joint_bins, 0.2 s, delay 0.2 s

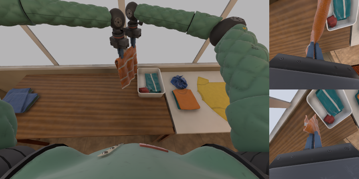R joints 94 23 -89 86 93 -93 -87, 851 14 441, -1 -1 -100, -49 -87 1, 5. L joints 109 38 -107 113 102 -80 42, 705 95 440, 0 0 -100, -49 -87 0, 5. Torso joints 845. Base. Head 0 52. Camera 143 2 796, 61 0 -80, 0 -100 0

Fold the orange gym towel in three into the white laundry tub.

127 130 128 123 127 128 105 0 128 117 127 121 129 133 147 0 130 128 128 128 128 128
